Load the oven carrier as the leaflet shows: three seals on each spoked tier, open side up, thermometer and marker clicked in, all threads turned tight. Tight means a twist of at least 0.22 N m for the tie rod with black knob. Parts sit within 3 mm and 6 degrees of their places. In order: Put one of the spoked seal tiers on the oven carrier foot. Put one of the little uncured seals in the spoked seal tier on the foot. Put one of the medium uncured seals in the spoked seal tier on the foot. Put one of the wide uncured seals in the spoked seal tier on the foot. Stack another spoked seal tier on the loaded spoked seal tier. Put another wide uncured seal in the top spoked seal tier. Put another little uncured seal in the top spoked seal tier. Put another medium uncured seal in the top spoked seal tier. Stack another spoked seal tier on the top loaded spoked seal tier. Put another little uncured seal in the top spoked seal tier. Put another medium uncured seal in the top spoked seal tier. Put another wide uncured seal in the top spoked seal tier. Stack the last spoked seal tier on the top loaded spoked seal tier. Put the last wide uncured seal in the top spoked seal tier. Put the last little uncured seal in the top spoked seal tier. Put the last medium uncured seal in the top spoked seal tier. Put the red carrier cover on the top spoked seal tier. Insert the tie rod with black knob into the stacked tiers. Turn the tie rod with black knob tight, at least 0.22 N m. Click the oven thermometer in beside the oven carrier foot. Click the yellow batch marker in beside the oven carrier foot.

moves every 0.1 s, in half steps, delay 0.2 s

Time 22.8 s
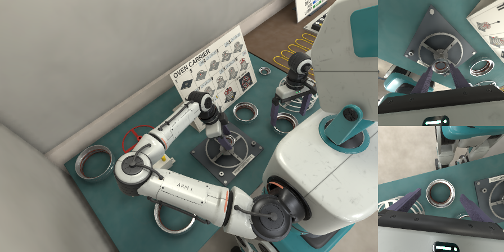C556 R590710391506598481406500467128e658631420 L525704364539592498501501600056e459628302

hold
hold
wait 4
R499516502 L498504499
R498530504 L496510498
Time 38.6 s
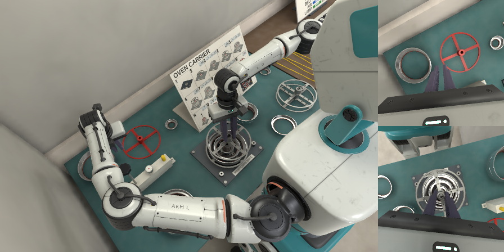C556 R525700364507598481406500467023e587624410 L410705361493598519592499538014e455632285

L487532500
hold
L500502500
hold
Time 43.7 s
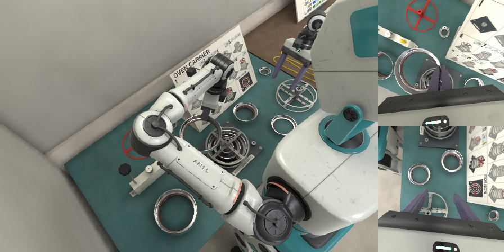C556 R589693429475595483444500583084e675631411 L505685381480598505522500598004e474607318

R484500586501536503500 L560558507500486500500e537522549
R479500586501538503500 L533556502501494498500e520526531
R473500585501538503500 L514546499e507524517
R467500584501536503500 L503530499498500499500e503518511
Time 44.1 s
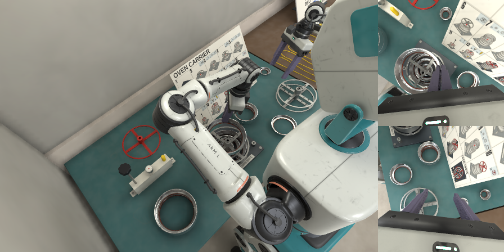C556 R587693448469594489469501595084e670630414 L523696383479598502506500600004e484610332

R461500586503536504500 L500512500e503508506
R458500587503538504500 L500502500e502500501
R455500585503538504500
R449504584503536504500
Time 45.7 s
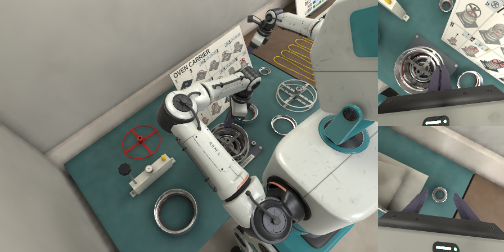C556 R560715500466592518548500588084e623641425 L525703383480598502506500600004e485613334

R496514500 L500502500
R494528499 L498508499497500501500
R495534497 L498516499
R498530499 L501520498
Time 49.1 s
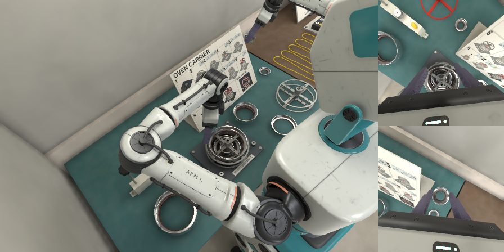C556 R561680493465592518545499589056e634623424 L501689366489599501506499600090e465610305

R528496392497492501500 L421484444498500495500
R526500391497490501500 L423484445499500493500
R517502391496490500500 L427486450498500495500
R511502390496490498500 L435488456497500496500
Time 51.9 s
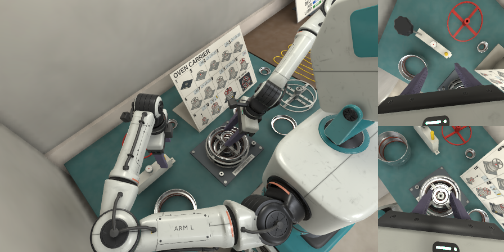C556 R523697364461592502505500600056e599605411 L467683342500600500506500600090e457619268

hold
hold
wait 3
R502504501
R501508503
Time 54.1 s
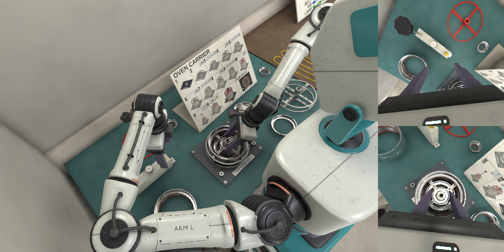C556 R523709364461592502505500600056e595612412 L467683342500600500506500600090e457619268

hold
hold
R500488500 L510502510500498500500
R500462500e513472493 L532508526501498498500
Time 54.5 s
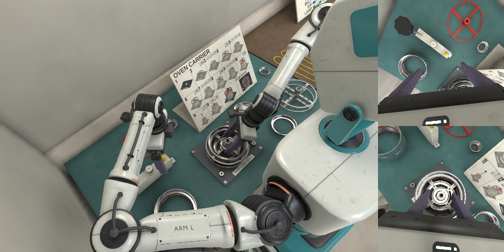C556 R523709364461592502505500600069e595612412 L467683342500600500506500600128e457619268

R511442508501502498500e530458495 L553512542499498497500
R533434524500504496500e553458503 L568514554500496496500
R554446543498506490500 L579516565501494494500
R575468556499510486500 L582518566501494494500
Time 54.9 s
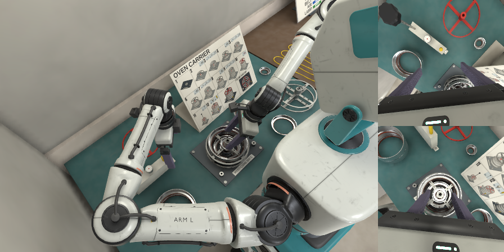C556 R525700365462592503506500600069e598607411 L475685349501600499504501600128e457618274

R586488564498512483500 L584520567501494494500e516486585
R589498568498512483500 L584518567501494494500e522486586
R590502568499512481500 L582518566501494494500e526494584
R591504567497514480500 L582518566501494494500e529502581
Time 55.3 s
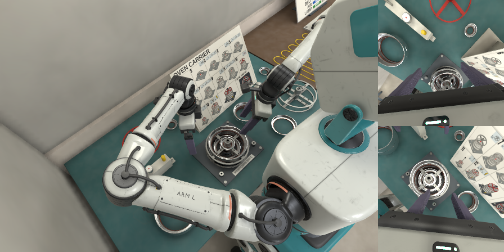C556 R541693378471596504514500599069e616603415 L493689364506600500499500600128e459615292

R590502566497514480500 L582518568501494494500e534506581
R589502568497514480500 L583518569502494492500e537508579
R590502568497514480500 L582518566502494492500e542510574
R590502568495514479500 L582518566504494493500e547512573
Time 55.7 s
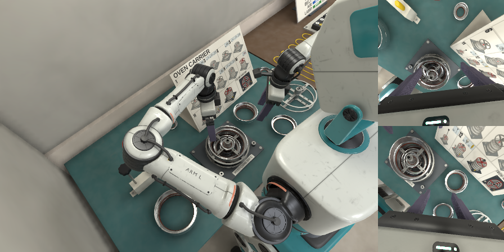C556 R561694392485599503523500597069e635606418 L511693378510600500495501600128e466615312

R590502568494514481500 L582518566503494495500e551516570
R590502568494514481500 L582520566503494495500e556518569
R589504568496514482500 L580522567503496495500e561520564
R589504568496512482500 L580524567503496495500
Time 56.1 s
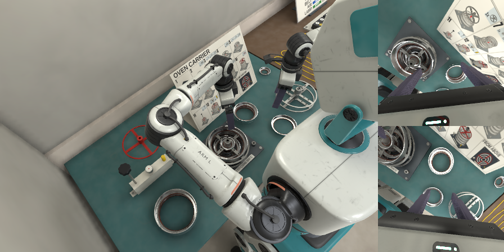C556 R580694407498600500533501594069e653611417 L529697393515599501490501599128e477617328

R589504568494512481500e546536490 L573530559503496495500
R589508568494512481500 L560538550503496495500
R582518564495512484500 L542542536502496496500
R568526554498510487500 L522542518
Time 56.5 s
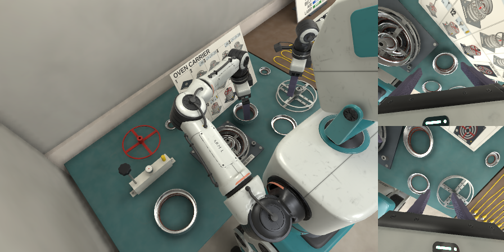C556 R599695421510599494542501591069e665617414 L546703406518598502487501599128e491623342

R550534538498506490500 L505532507
R527538521e506522501 L499514502
R510530510e504520502
Re502510501
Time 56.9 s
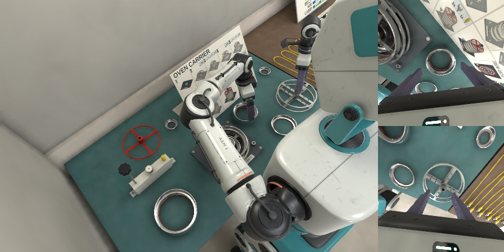C556 R612701431517598490547501588069e671623412 L550710410519598503485500599128e497629346

hold
R500500500
hold
L502508501
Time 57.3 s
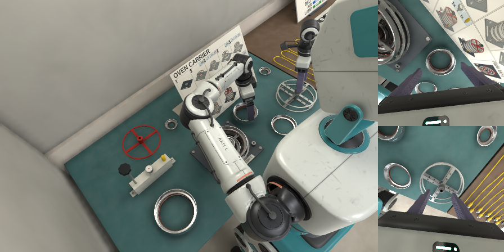C556 R613703431517598491547500588069e671626412 L550710410519598503486500599128e497629346

L502520501
L502530501501500498500
L500532500
L500528500500500500500
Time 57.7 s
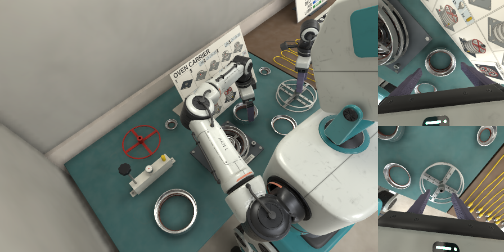C556 R613704431517598491547500588069e671626412 L550713410520598503486500599128e497631347

L500522500e505506503
L500514500
hold
L500500500
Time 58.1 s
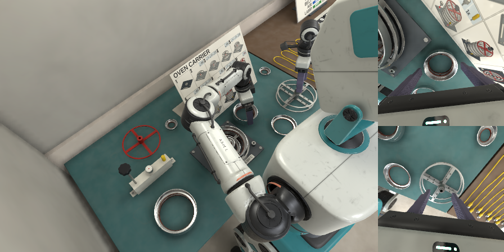C556 R613704431517598491547500588069e671626412 L550719410520598503485500599128e497634347

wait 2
L500500500500500500460
L500500500500500500460
L500500500500500500460
hold
L500500500500500500460
L500500500500500500490
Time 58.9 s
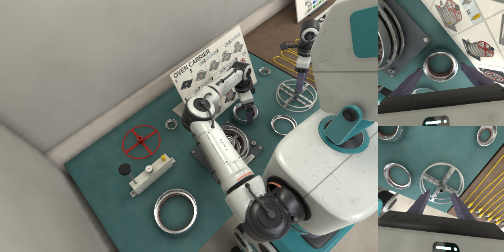C556 R613703431517598491547500588069e671626412 L550719410520598503485500599117e497634347

L498486499500500500490
L496462495500500500490
L489440483500502500500
L479426462500506500500
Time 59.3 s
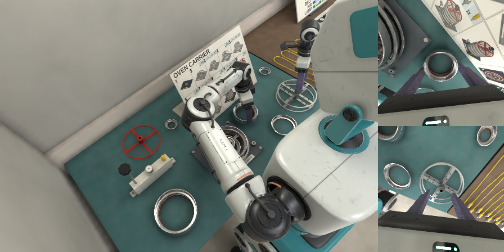C556 R613704431517598491547500588069e671626412 L550718410520598503486500599108e497633347

L470424446500510500500e449448459
L463428433498510499500e447446451
L461436425498510499500
L458444421498510499500
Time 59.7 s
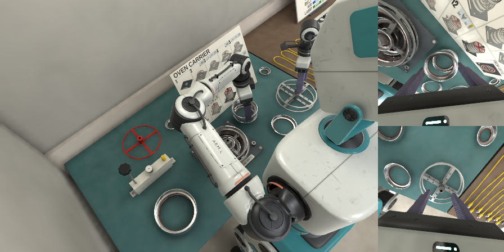C556 R613703431517598491547500588069e671626412 L546703403520598503490499599108e489624341

L454458417497510501500
L450472410497512501500
L451490408497512501500e446492423
L450508410498510499500e450500424
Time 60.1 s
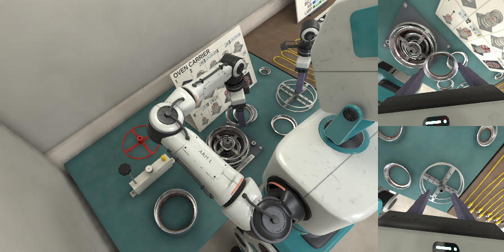C556 R613704431517598491547500588069e671626412 L537692386520598502497499600108e476616327

L458528426496508498500
L473546449
L487554473497502501500
L496546491
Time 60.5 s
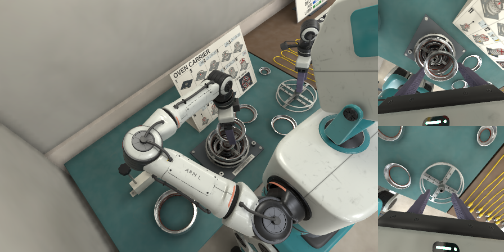C556 R613703431517598491547500588069e671626412 L527692368520598500504499600108e465616311

L499530497
L500512500
hold
hold
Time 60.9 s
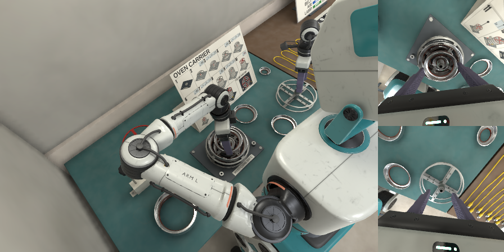C556 R613704431517598491547500588069e671626412 L525702364520598499505500600108e463621309

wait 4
R500514500500500500489 L498504499
R500528500 L498508499
R500532500 L498516499
R500530500 L500522500
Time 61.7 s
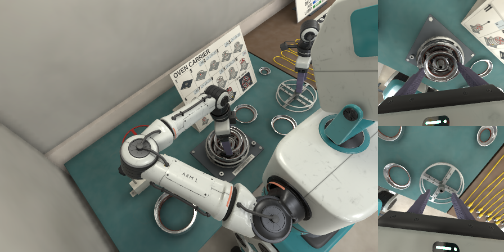C556 R613705431517598491547500588069e671626413 L525703364520598499505500600108e463621309

R500526500 L500520500
R500520500 L500514500
R500510500 L500510500
L500510500
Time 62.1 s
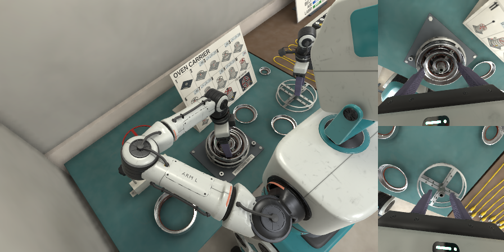C556 R613711431518598491547500588058e670627413 L525707364520598499505500600108e463623310

hold
hold
R500500500500500500460 L500502500500500500510
R500500500500500500460 L500502500500500500507
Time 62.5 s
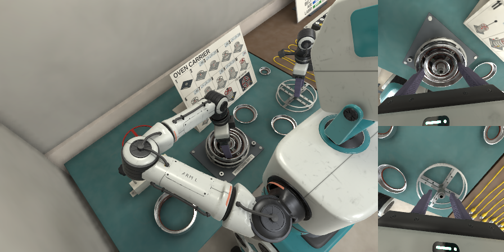C556 R613712431517598491547500588058e670628413 L525709364520598499505500600108e463624310

R500500500500500500460
hold
R500500500500500500460
R500500500500500500467
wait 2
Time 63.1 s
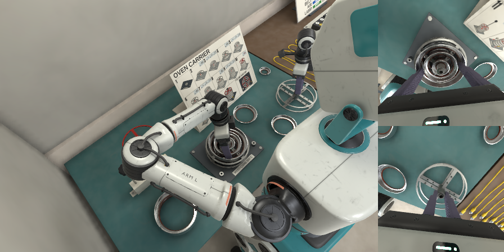C556 R613712431517598491547500588023e670628413 L525709364520598499505500600115e463624310

R500496500 L500496500
R495476497 L500476500
R485454490 L496452500e503472490
R461446470 L475442500500498500500
R436450450 L448446500500496500500
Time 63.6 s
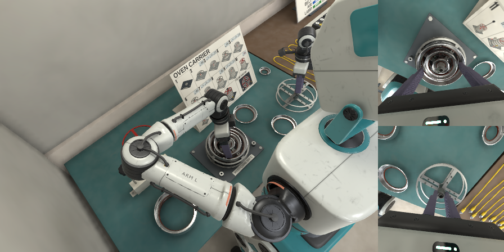C556 R612709431517598491547500588023e670627413 L525705364520598499505500600115e463623310

R421462440 L421468499500494500500
R417472435498498499500 L405492499500494500500
R415478434 L400510501500494500500
R414480436499498502500 L400516506499492502500
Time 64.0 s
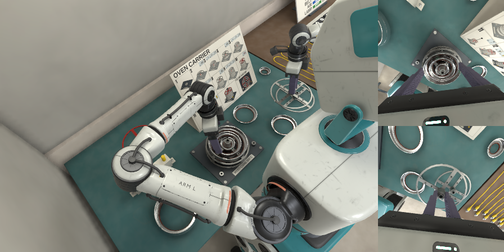C556 R598700420518598491547499588023e662622417 L512696364520598500502500600115e460619302

R414482436e414470513 L400516517499492502500e493510483
R415482434e408470508 L404518531499492502500e499508502
R415482434499498502500e406474502 L414518547499492502500e507512526
R415482434e405480495 L424518562500492500500e510514546
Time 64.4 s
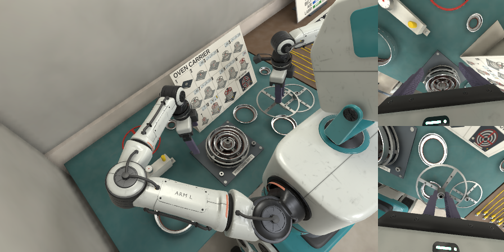C556 R580695406518598492546499589023e643616421 L490699367520598501496500600115e457623294

R414482436e404484490 L436518577502492501500
R414482436e403484482 L445518586501492503500
R414482436499498502500e405484474 L454520591501492503500
R414480436 L460524588501494503500
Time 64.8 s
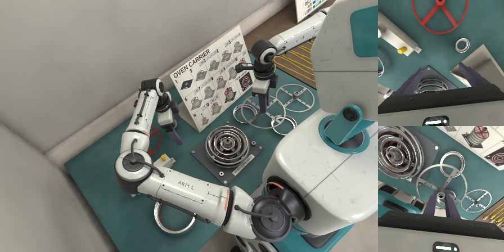C556 R561691391518598492545499589023e622611420 L474703381521598501490501600115e459626303

R414480436 L467534575503494504500
R414484436 L473540560
R415490434499498502500 L482540538
R420498437 L494536520502498501500
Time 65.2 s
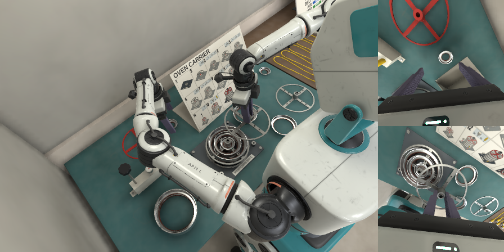C556 R542687377518598492544500590023e601608413 L465709397520598502486501599115e468633322

R436518450 L501522507
R454536467
R476542485 L501500503
R493538496
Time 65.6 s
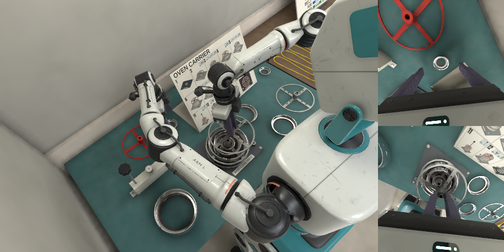C556 R526689365518598492543500590023e583610403 L464715401520598503485500599115e473639328

R499522502
R502506501
hold
hold
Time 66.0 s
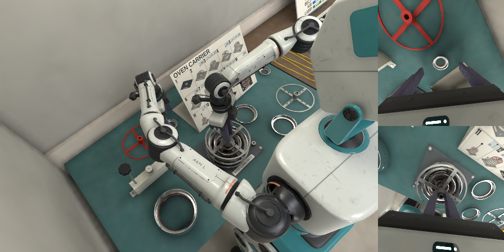C556 R525696364518598491543500590023e579614401 L464715401520598503485500599115e473638328

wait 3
R500504500 L500512500500500500468
R500508500501498498500 L500526500
R500510500 L500532500
R500512500 L499528502
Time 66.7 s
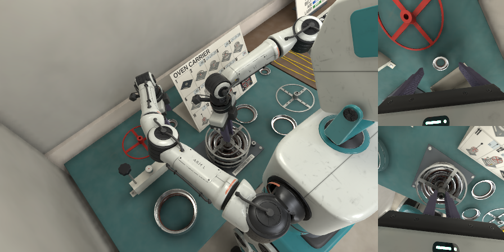C556 R525696364518598492543500590023e579615402 L464717401520598503485500599115e473639328

R500512500 L499522502
R500510500 L500518500
L500510500
hold
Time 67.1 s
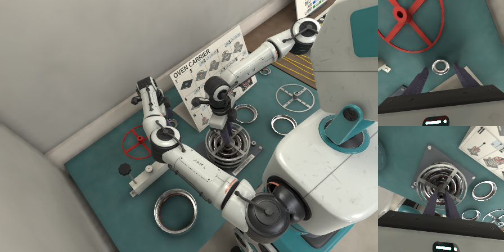C556 R525699364518598492543499590023e578616401 L464723401520598503485500599083e474643329

hold
R500502500500500500540 L500500500500500500460
R500502500500500500540 L500500500500500500460
R500502500500500500540 L500500500500500500460
R500502500500500500540
R500500500500500500540
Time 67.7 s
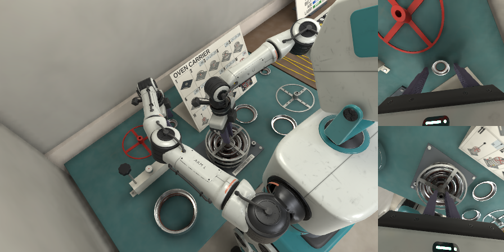C556 R525699364518598492543499590023e578616401 L464724401520598503485500599083e474643329

R500500500500500500540 L498500499500500500460
R500500500500500500540 L498500499500500500490
R500500500500500500540 L500500500500500500490
R500500500500500500540 L500500500500500500490
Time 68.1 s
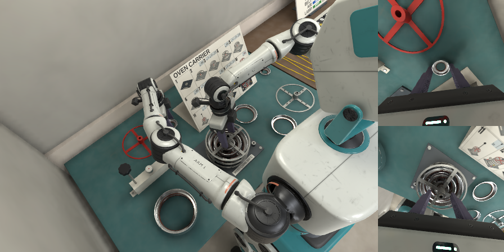C556 R525699364518598492543499590063e578616401 L464724401520598503485500599057e474643329

R500500500500500500539
hold
hold
hold
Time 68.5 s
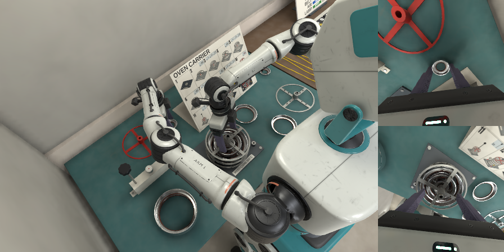C556 R525699364518598492543499590103e578616401 L464724401520598503485500599057e474643329

hold
R500494500 L501496498
R500474500 L504476493
R504454500 L508452486500502500500e476462476
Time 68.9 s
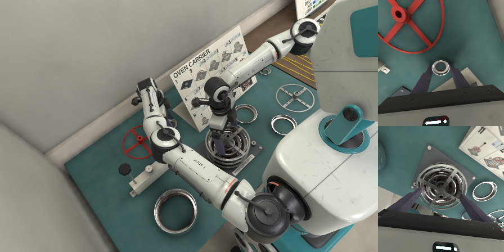C556 R525699364518598492543499590128e578616401 L464724401520598503485500599057e474643329

R532452495500504500500 L518438462500504500500e461444445
R563460488500508500500e548460521 L532438435500506500500
R584484483500512500500e559464529 L542444421499506497500
R595506483498514499500 L546452413499506497500
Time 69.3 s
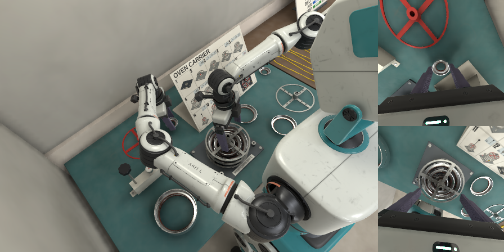C556 R529691363518598492544500590128e581612402 L466714395519598503487499599057e469636323

R600518487498514499500 L550458415498508499500
R599522493499514497500 L554458420496508498500
R599526505499514497500 L565456428496508498500
R596528519498516499500 L576454438499508497500
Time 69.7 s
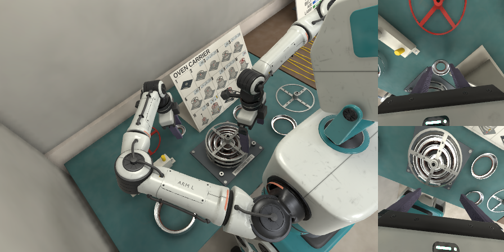C556 R550692360516598490553500585128e595606409 L477703377519598503492499600056e459627303

R589526536500516500500 L585454455499508497500e501472478
R581526552501514498500 L591454469498508499500
R572526565499514497500 L597458484498508499500
R565526573499514497500e603522514 L599460493498508499500
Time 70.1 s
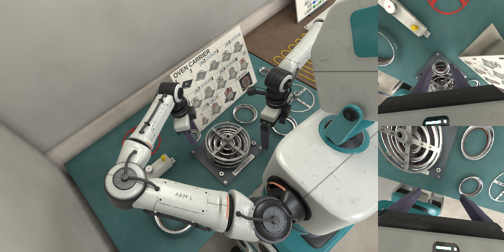C556 R570697366514598488563500578128e614606417 L493693365519598501498499600056e457622293

R561528578501514498500 L600466499498508499500
R555532575503512499500 L597476501499508497500e525470547
R545538565503510499500 L578500503e520484543
R535544550501508498500 L554526501
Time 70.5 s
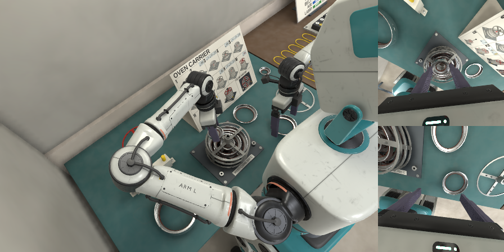C556 R584703382514598485571501571128e637612420 L515686364519598499504500600056e461615300

R518542530 L527538501501502498500
R507536513503502499500 L507536499
R502522505 L500520500500500500500
L500506500
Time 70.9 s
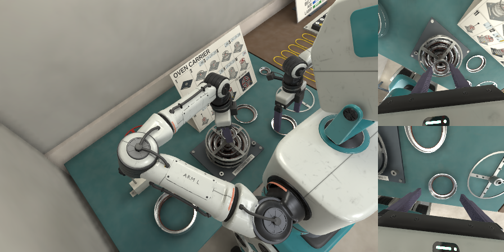C556 R590712390513598485574500567128e648619421 L525691364520598499506500600056e464614307

R500500500 L500500500
hold
hold
hold
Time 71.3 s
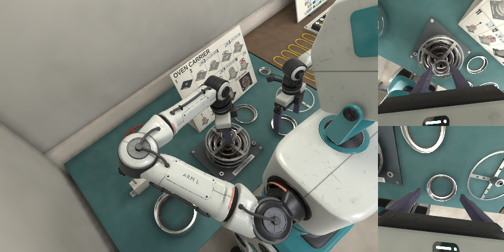C556 R590714391513598485574500567128e648620421 L525693364520598499505500600056e464615308

hold
R500514500 L499504502
R500528500498500499500 L499508502
R500534500 L499518502
R500534500e502532508 L498526499
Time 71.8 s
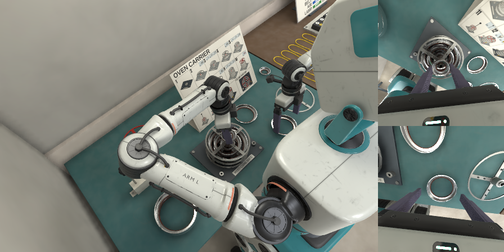C556 R590716391513598486574500567128e647620421 L525693364520598499505500600056e464616308

R500528500e503532506 L498530499
R500520500 L500528500
L500522500
R500502500 L500516500
